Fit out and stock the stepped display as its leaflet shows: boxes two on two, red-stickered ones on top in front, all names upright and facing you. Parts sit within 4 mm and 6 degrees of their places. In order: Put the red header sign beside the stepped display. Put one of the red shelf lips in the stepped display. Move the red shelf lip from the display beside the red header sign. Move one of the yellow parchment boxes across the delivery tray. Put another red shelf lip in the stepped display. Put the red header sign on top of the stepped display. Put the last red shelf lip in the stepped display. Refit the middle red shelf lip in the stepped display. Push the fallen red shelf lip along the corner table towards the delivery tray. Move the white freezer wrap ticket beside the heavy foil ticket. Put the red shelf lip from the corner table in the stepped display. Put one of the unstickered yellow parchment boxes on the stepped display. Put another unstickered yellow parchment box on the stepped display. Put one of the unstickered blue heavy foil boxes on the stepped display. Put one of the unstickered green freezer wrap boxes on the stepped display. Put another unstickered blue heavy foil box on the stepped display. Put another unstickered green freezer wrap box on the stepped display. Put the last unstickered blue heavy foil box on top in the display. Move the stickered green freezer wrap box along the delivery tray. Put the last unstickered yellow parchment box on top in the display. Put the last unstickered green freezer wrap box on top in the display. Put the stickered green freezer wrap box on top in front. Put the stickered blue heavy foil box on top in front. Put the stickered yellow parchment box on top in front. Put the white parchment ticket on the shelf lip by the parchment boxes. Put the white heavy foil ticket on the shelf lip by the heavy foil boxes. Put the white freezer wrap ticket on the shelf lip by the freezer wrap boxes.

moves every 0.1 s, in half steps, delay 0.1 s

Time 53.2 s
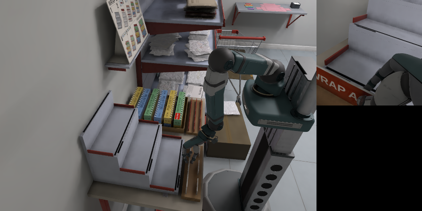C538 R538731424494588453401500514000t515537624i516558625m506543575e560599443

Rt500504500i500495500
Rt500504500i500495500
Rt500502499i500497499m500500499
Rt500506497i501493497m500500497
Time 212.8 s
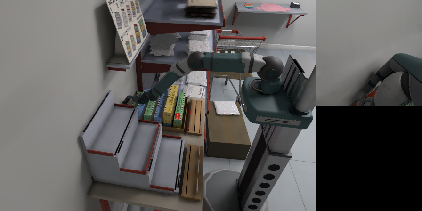C538 R439726524432564464454501589004t515533624i516559625m506544574e547631501

R499512504
R500508510500502500500
R501502516i499504501
R504502522500504500500
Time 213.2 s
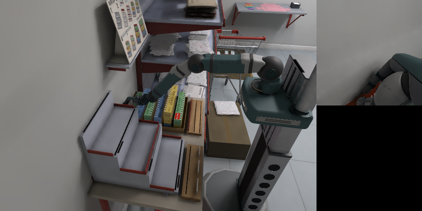C538 R439728525431564465455501589003t515533624i516558625m506544574e548633502

R505502526i499506501
R503502526500504500500
R502502522i499506501
R501502518500502500500
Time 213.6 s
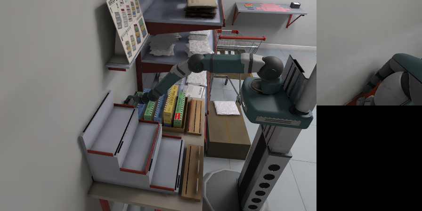C538 R440728530431564466457501590003t515533624i516558625m506544574e548634504

R502502512500502500500i499507502
hold
Ri498508502
R498502502
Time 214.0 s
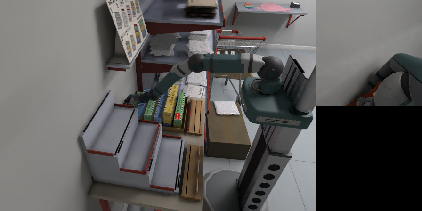C538 R441728532430563467458500591003t515533624i516559625m506544574e549634504

hold
R496504503
R496506503i498508501
R497506505
R498506509500502498500i498510502
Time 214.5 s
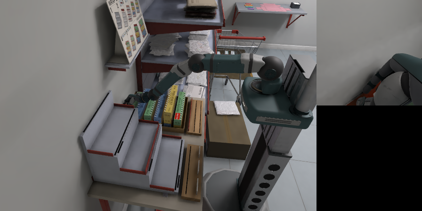C538 R440728532430563467458500591003t515533624i516558625m506544574e549634504

R501506516
R502506522500504500500i498511502
R502506524i498512502
R501506526500504500500
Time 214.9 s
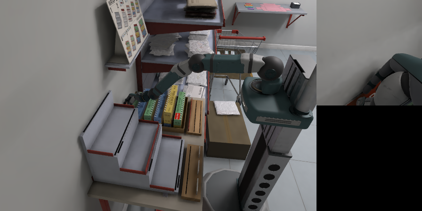C538 R441729536429564468460501591003t515533624i516558624m506544574e549635506

R502504524i498513503
R502504520500504498500
R499506514i497514503
R498506509
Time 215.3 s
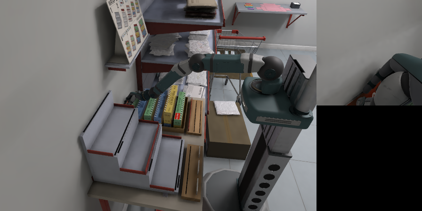C538 R442728540429564470461501592003t515533624i516558625m506544574e550635507

hold
R496506503500500500500i497515502
hold
hold
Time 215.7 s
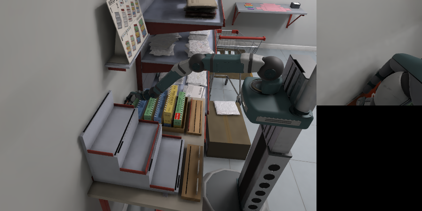C538 R442728540429564470461501592003t515533624i516559625m506544574e550635507

R498506500i497515503
R500506500i497516503
R502506500
R502506500
R502506500
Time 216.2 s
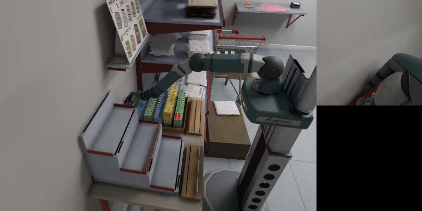C538 R443728540429563470461500592005t515533624i515562626m506544574e550634507

R502504500498500498500i498512501
R499500496492504499500i498510501
R494496491486506503500i499508500
R489492486478510504500i499505500
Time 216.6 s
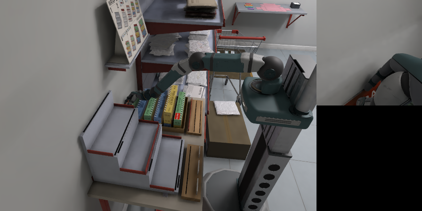C538 R443728539428562469463504593007t515533624i514567627m506544575e550632507

R487492482474512505500i499502500
R484494479475512507500i500499500
R483498475479510506500i500498500
Ri500497500
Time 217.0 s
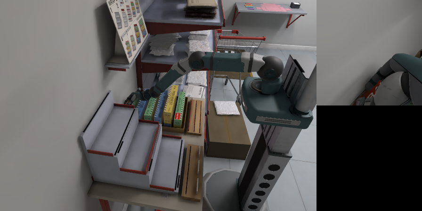C538 R442726537423555466471518594008t515533624i514567626m506544574e549632506

R488500488i500497500
Ri500498500
Ri500498500
R493498493i500499500
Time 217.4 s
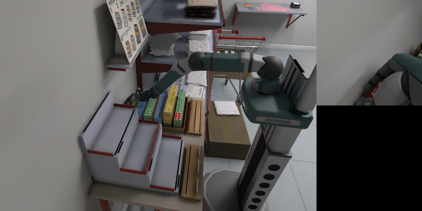C538 R442727535423553465472521594005t515533624i515562626m506544574e549632505

R498496490498500500500i500499500
R501494486498498498500
R505502483501496492500
R505510485501494486500
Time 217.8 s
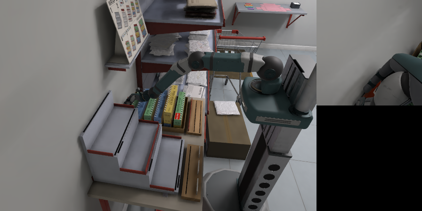C538 R442726533423554464472522593004t515533624i515561626m506544574e549630505

R499516486503492483500
R494518489501492486500
R492516491502496489500
R491508496501498496500
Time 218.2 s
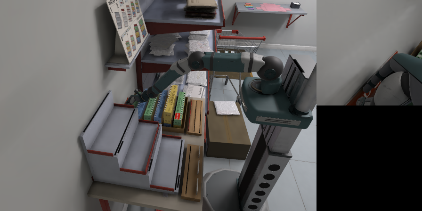C538 R442730531431562462470524592004t515533624i515561626m506544574e548632504

R492504499
R492502501
R493500507i500501500
R496500511500502502500
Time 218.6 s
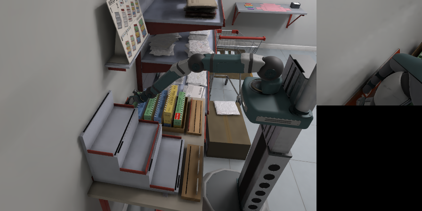C538 R441731531432563461470524592003t515533624i516558625m506544574e549634504

R499498518i499504500
R500498522500504500500i499506501
R500498524500504500500
R500498524i499507502
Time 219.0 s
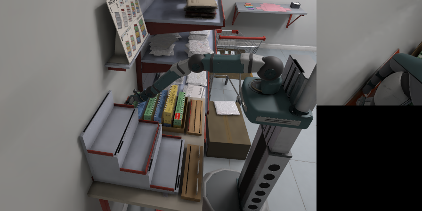C538 R441731534432563462471524593002t515533624i516557624m506544574e549635505

R500498522500504502500
R499498518i498508502
R498498513i498509502
hold
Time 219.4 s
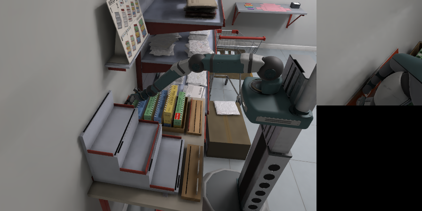C538 R442731538431562464473524593002t515533624i516557624m506544574e550635506

Ri498510502
hold
hold
R499496496i498510503
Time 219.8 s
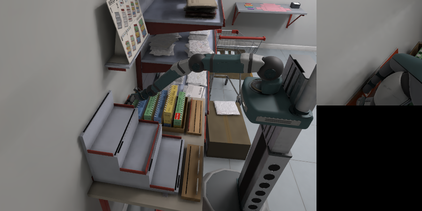C538 R442731538431562464473524593003t515533624i516559625m506544574e550635507

R502492491502498500500
R502486487510490498500i499509502
R497478484518484499500i499506501
R491476483518482501500i500502500
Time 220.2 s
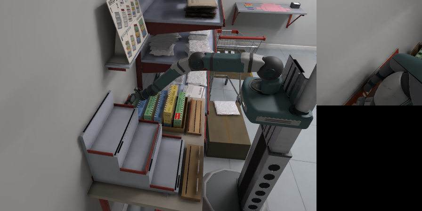C538 R443729536433565464469521593007t515533624i515566627m506544575e549630506

R485478482516484501500i500500499
R483490487511490502500i500500499
R484500493505496503500i500501500
R487506496503498504500
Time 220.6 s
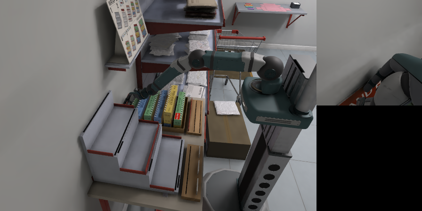C538 R442726534436568464461512592004t515533624i515561625m506544575e549630505

R489508498i499504501
Ri499505502
R491504498i499506502
R493502497i499508502
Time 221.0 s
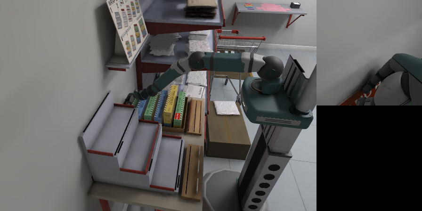C538 R441728534436568465461511591003t515533624i516558625m506544574e549631505

R495502497
R499500496498500498500i499509502
R503500495i499509502
R508498497500500498500
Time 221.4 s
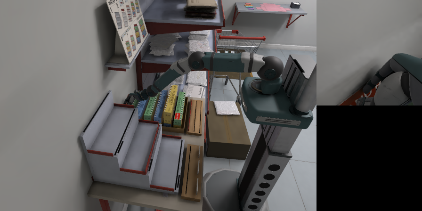C538 R442728533436568464461512591004t515533624i515561626m506544574e549630505

R512498498499500496500
R514500497
R515504495497500494500i500497499
R513504496i500495499
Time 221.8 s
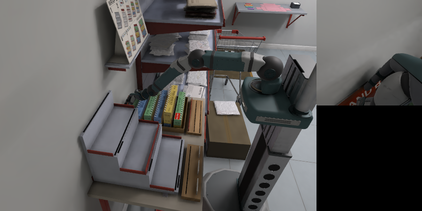C538 R444728533438569464461513591007t515533624i515566627m506544574e549627505

R512502498499500496500i500495499
R510504498499500496500
R506502499
R506496499
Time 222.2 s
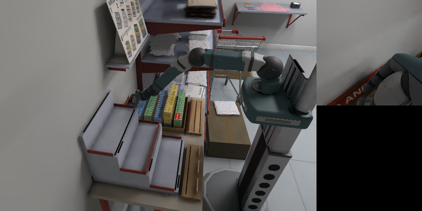C538 R447729532440571463462515591004t515533624i515561626m506544574e549626505

R506490499
R506484499
R506484499
R504490499
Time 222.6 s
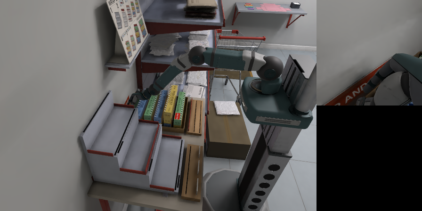C538 R448727532440571463462515591004t515533624i515561626m506544574e549622505

hold
hold
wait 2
R491508494495504505500
R481516487491506508500
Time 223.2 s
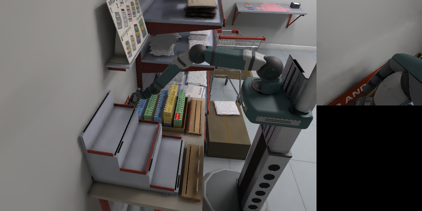C538 R448726532439571463462515591004t515533624i515561626m506544574e549623505

R475522484493504505500
R473522487496500503500
R480516489
R485508495500498500500
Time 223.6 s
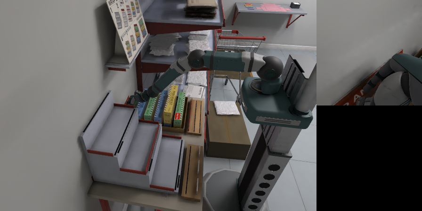C538 R443730529436567462464518591004t515533624i515561626m506544574e548631503

R489502498
R492502501
R497502507
R500500512
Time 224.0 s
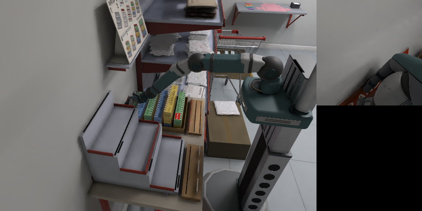C538 R441731528437567461463518591004t515533624i516560626m506544574e548633503

R501498516500502500500
R501498518i500501500
R503498518500502502500
R503500514500502502500i500502500
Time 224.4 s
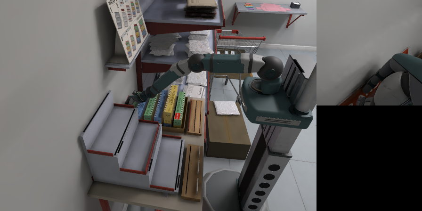C538 R441731531437567462464518592003t515533624i516559625m506544574e549634504

R507500507
R512498500
R512490498502498500500
R506482497506496501500
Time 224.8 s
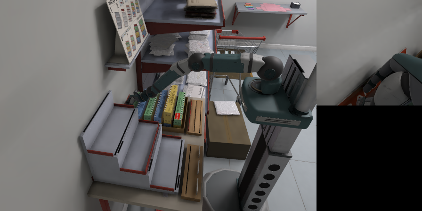C538 R443731533436567463465517592004t515533624i516561625m506544574e549631505

R500478500509494502500
R494478501509494502500
R492488501507496503500
R490496500503498504500
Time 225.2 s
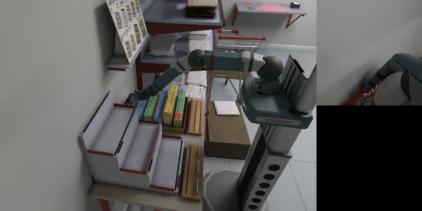C538 R443726533436568464461512591004t515533624i516561625m506544574e549628505

hold
hold
R500500500
hold
hold
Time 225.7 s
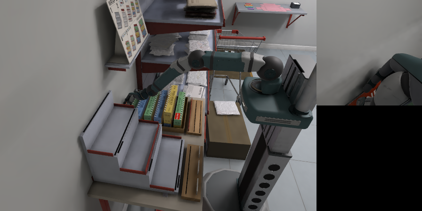C538 R441726533435567464461511591004t515533624i516561625m506544574e549629505

R498506502
R499510504
R499512504
R500508502
hold
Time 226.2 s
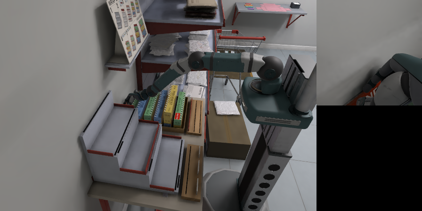C538 R441728533435567465461510591004t515533624i516560625m506544574e549631505

R502504500
R502502500500500500500
R504502499
R506500499500500498500i499501501
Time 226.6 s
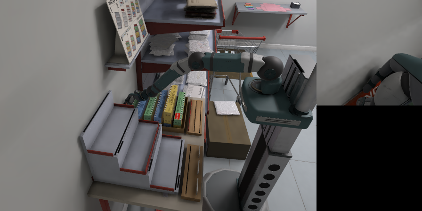C538 R442729533435567465461510591004t515533624i516560625m506544574e549631505

R508498499499500496500
R508498499
R508500499500500498500
R506500499
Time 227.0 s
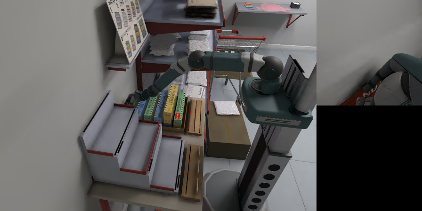C538 R443729533436568464461511591004t515533624i515561626m506544574e549629505

Ri500499499
hold
hold
R498494500503500506500
R496490501506498511500
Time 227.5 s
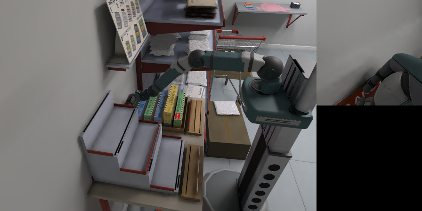C538 R444728533436569464461511591004t515533624i516560625m506544574e549629505

R494492501509498515500
R492496501509498515500
R490502502506498511500
R490506502
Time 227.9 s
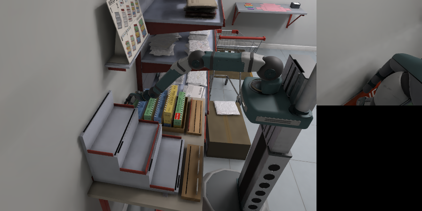C538 R442727533431564467459502591004t515533624i516560625m506544574e549631505

R492508501
R494508501
R496506501
R498506500
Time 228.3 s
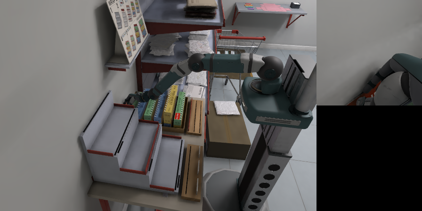C538 R441728534430563467459501591003t515533624i516558625m506544574e549634505

Ri499503501
hold
Ri499504502
Ri499505502
hold
Ri499506501
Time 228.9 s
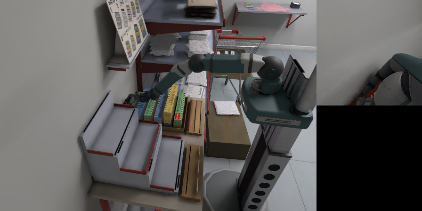C538 R441728534430563468459501591003t515533624i516558625m506544574e549634505

R498508498i499507501
R500508498
R502506498i499508502
hold
R502504500i498508502
R504504499500500498500
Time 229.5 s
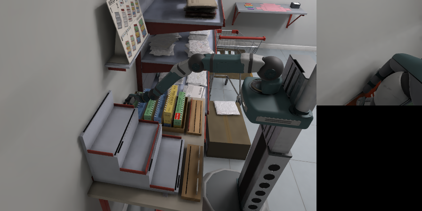C538 R441728533430563468459501591004t515533624i516560625m506544574e549634505

R504504499499500496500
R506504499
R506502499499500496500
R506502499499500496500
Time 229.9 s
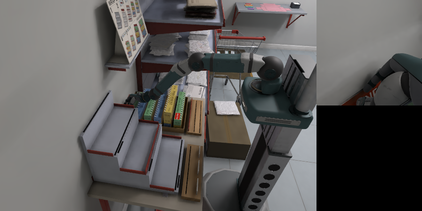C538 R442729533431564467459502591005t515533624i515563626m506544574e549632505

R506502499499500496500i499503500
Ri499501500
R502498500500500498500i500496499
Ri501495499
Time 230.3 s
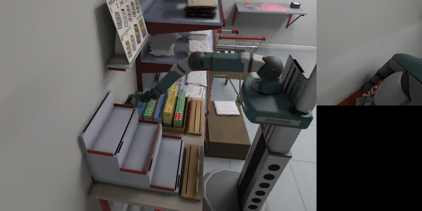C538 R443729533432566467459503591006t515533624i515564626m506544575e549631505

hold
R500500502
R506492511502500498500
R514486522503502493500
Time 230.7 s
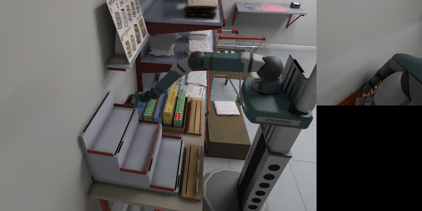C538 R444728534433566467459503591004t515533624i516561626m506544574e549630505

R517480538503502493500
R520484553503504493500
R518486568503508495500
R518490576503508495500
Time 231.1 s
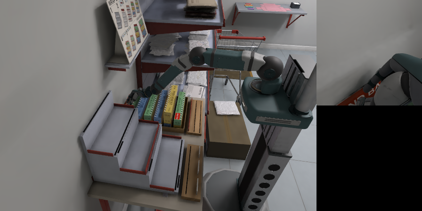C538 R448725544435570471462503592004t515533624i516561626m506544574e551626510

R517492580504508497500
R517498582504510499500
R515506583504510501500
R511512581507508503500
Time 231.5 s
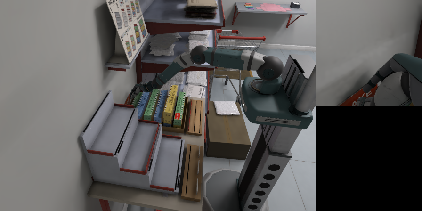C538 R451725561433571477468501595004t515533624i516561626m506544574e554629516

R504520568507508505500
R500526553505506505500
R496528533503504506500
R493524518
